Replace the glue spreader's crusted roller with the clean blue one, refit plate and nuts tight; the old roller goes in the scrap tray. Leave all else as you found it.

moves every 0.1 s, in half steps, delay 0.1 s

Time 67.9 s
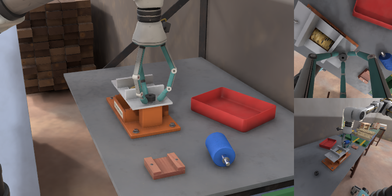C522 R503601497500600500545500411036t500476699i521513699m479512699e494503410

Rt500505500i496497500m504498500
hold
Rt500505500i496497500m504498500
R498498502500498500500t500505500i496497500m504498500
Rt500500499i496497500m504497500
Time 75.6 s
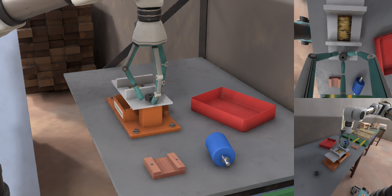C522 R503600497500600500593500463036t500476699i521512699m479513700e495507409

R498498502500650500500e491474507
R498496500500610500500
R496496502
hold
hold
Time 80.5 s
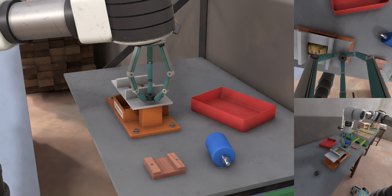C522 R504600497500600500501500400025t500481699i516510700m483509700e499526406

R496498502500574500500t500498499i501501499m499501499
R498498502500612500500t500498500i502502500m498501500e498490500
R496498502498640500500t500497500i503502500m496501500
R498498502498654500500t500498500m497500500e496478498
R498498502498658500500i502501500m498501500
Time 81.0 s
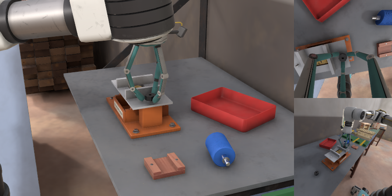C522 R503600497500600500441500419032t500477699i519512699m480511700e498524406

R498498502500660500500t500499500i502500500m499501500
R498498502500658500500e496486498
R498498502500658500500t500499501m500501500
R498496500500658500500
R496498502498658500500e496480500
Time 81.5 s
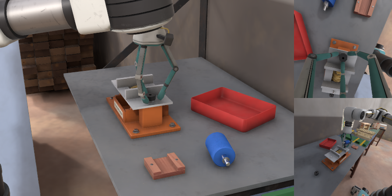C522 R503600497500600500401500517036t500476699i521512699m479512700e498520406

R498498502498660500500
R498498502498660500500
R498498502500660500500e496486500
R498498502500658500500
R498498502500658500500e494480495
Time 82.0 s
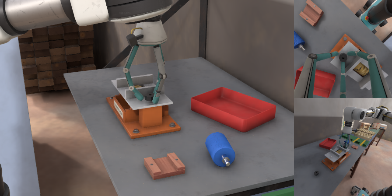C522 R504600497500600500472500596036t500476700i521512699m479512700e497516407

R496498502500658500500
R498496502500658500500e494478501
R496498502500658500500
R498498500500658500500
R498498502500660500500e492474501
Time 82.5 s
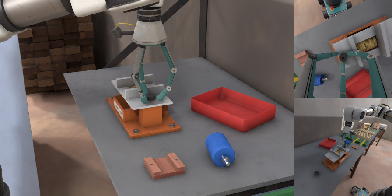C522 R503600497500600500574500568035t500476700i521512699m479512700e496512407

R498496502500660500500
R498496502500658500500
R498500502500658500500e493478505
R500500500500658500500
R498498500500660500500
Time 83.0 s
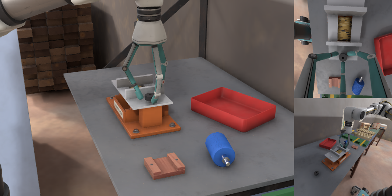C522 R503600497500600500593500464036t500476700i521512699m479512700e495506409

R496496502500650500500e492476503
R496498502500610500500
R498498502
hold
hold
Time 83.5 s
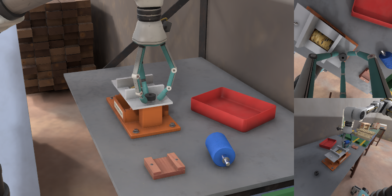C522 R503600497500600500538500408036t500476700i521512699m479512700e493503409

hold
hold
Rt500506500i496498500m504497500
R498498502500498500500
R498498502500496500500t500506500m505497500
R498498502498492500500t500501499i496498500m505498500
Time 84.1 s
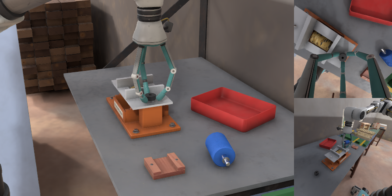C522 R503600497500600501538501408027t500480700i517510699m482510700e493503409

R498498502498482500500m501500500
R498498502500464500500i496498500
R498498502500424500500t500505499i496498499m506497498
R498498500500386500500t500511497i490493496m515492495e505522488
R496498502500358500500t500513496i487491494m518491493
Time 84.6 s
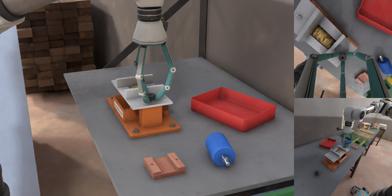C522 R503600497500600500568500427024t500481699i515509699m483509700e494505409

R498498502500348500500m516491494e507526493
R498496502500344500500t500513496i485490494m517490494
R498496502500342500500t500515496i483488493m518488493e507528491
R496496500500342500500t500516495i481487492m521487492
R496496500500342500500e505524490
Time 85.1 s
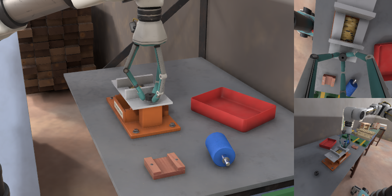C522 R503600497500600500597500526023t500482699i515509699m485509699e496510408

R496498500500342500500
R498496500500342500500e503518492
R496498500500342500500
R498496500500342500500
R498498500500342500500e504522496
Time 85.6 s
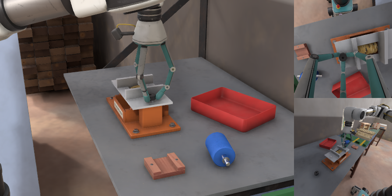C522 R503600498500600500520500598023t500482699i515510699m485510699e497515407

R498496500500342500500
R498496500500342500500
R498496500500342498500i481486491m520486491e503522492
R498496500500342498500
R498496500500342498500
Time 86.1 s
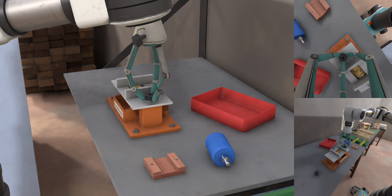C522 R503600498500600501421499561022t500482699i514510699m485509699e497519406

R498494500498342500500e504516500
R500494500498342500500
R500492500500342500500i483485492e502512500
R500492500500342498500e501514494
R498492500500342498500e500512496
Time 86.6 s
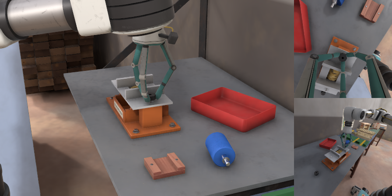C522 R503600497499600500410499457022t500482699i514509699m484509700e498522406

R498490502500342498500e502516498
R500490502500342500500e502516498
R500492502500350500500e502514500
R498492502500390500500
R498492502
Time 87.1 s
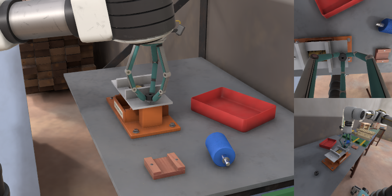C522 R503600497500600500492500400023t500481699i514509699m484508699e499525406

hold
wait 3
Rt500508498i491493497m511493496
R498492502500504498500t500499500i500500501m501500500
R498492502500516500500i501500500m499500500
R498494502500536500500t500499500i501501500m499501500
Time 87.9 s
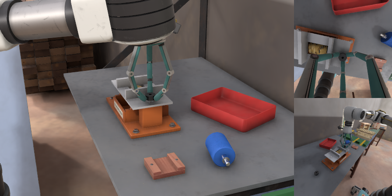C522 R503599497500600500501500400025t500480699i515510700m483509700e499525406

R498496502500574500500t500498500i502501499m499500499
R498498502500612500500i502501499m498501499e497488494
R498500502500640500500t500496499i503502499m497501499
R496500502500654500500t500498500m497502500
R496500502500658500500i503501501e496486498
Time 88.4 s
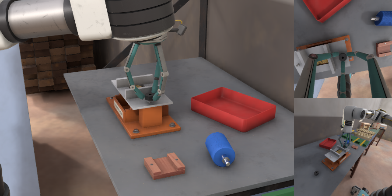C522 R504599497500600500441500419033t500476699i518511698m480511699e498523406

R496498502500658500500
R498498502500658500500
R498498502500658500500t500499500i501500500e496482500
R498500500500658500500
R498498502500658500500
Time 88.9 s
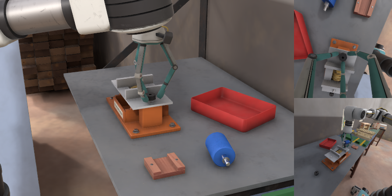C522 R503599497500600500401500517036t500476699i521512699m479512699e498520406

R496498502500660500500e496482502
R498498502500660502500
R498498502500660502500
R498498502500658500500e494478497
R498498502500658500500
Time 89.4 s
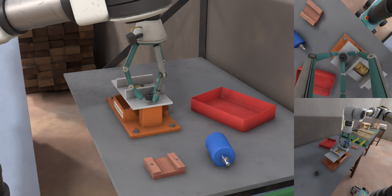C522 R503599497500600500472500596036t500475699i521512699m479512699e497516407

R498498500500658500500
R498498502500658500500
R498500500500658500500e494478501
R498500502500658500500
R498498502500658500500
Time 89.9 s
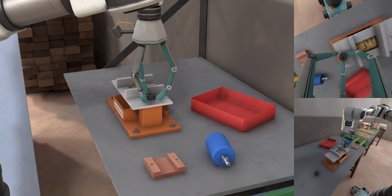C522 R503600497500600500573500568036t500475699i521512699m479512699e496511407

R496498502500658500500e494478503
R498498502500660500500
R498498502500660500500e491472505
R498498502500660500500
R498498500500658500500
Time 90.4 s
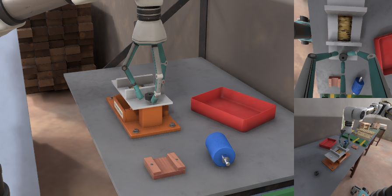C522 R503600497500600500593500464036t500475699i521512699m479512699e494506409

R498498502500650500500e492476503
R498498502500608500500
R498498502500562500500
hold
hold
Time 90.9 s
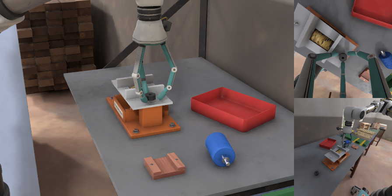C522 R503600498500600500539500408036t500475699i521512699m479512699e493503410

hold
hold
R498498502500498500500t500505500i496498500m504498500
R498498502500496500500
Ri496498500m504498500
R498498502500492498500t500505500i496498500m504498500
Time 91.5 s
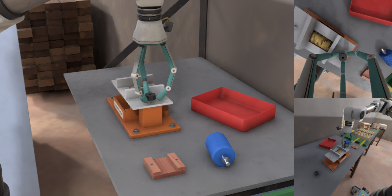C522 R503600497499600500538500408029t500479699i518510699m482510699e493503410

R498498502500482498500t500499500i496498500m504498500
R496498502500464500500t500499500i496498500m501500500
R498498500500428500500t500505498i495497498m506497498e504516496
R498498502500392500500t500512497i488492495m513493495
R498498502500368500500t500514496i486491494m515492494
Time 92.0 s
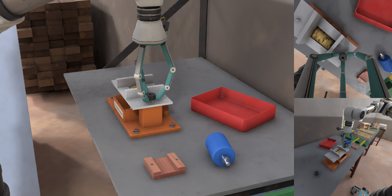C522 R503600497500600500560500420025t500480699i516510700m484509699e494505409

R498496502500358500500e507524493
R498496502500354500500i485490494m516492494
R498494502500354498500t500513496i483488493m518492494
R498494502500352498500t500515495i481487492m520491492e505524490
R498494502500352500500t500516495i480486492m522490492
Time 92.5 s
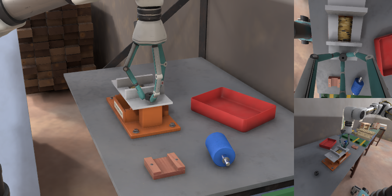C522 R503600497500600500600500507023t500482699i515510699m484508699e495510408

R498492502500352500500m521491492
R498492502500354500500e505522494
R498492502500354500500e503516490
R498490502500354500500e503516492
R498490502500352500500e503516494
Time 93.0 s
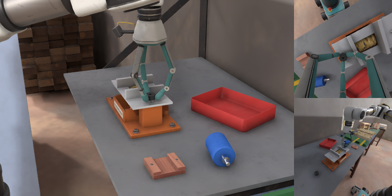C522 R503600497500600500545500589023t500482699i515510699m485508699e496514407

R496492502500360498500
R496492502500398498500
hold
R496492502500478500500t500515495i479486491m522491492
hold
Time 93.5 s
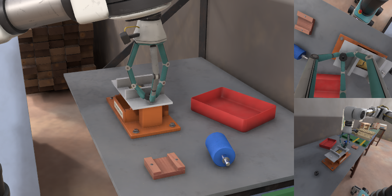C522 R503600497500600500472500596023t500482699i515510700m485508699e497516406

hold
hold
hold
R496492502500456500500
R496492502500410500500e500508496
R498492502500372500500m523492491
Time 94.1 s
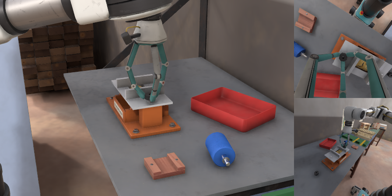C522 R503600497500600500461499592023t500482699i515510699m485508699e497517406

R496492502500358498500
R496492502500354498500
R496492500500354498500e502518496
R496492500500354500500e502516498
R496492500500354500500e501512494
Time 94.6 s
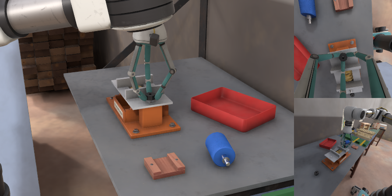C522 R503599498500600500402500518023t500482699i515510699m485509699e498521406

R498492500500354500500e502516498
R498492500500354498500e502518498
R498492500500354498500e502518498
R498492500500352498500e501514494
R498492500500352498500e500514496
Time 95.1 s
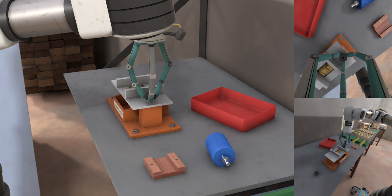C522 R503599498500600500433500426023t500482699i515510699m485509699e498524406

R498492500500360500500e501514494
R498492500500400500500m523493491
R498496500500444500500i480487491
hold
Rt500509497i485492494m515496495
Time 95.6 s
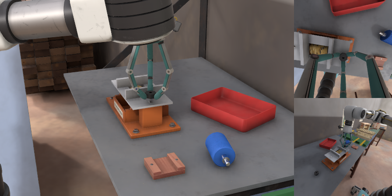C522 R503599498500600500502500400023t500483699i516510699m486510699e499526406

Rt500511497i482490493m517494494
Rt500512496i478488491m519493493
R498496500t500514495i476487490m521491492
R498490500
R498482500500504500500t500514496
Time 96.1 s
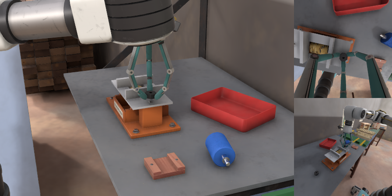C522 R503598498500600500503500400023t500483698i516510699m486510699e499526406

R498468500500508500500i477488491
R505462490500524500500t500511497i481490493m518493494
R516462473498546500500t500508498i484492494m515495495
R535470449498568500500e478482450
R551480422500580500500i482490493
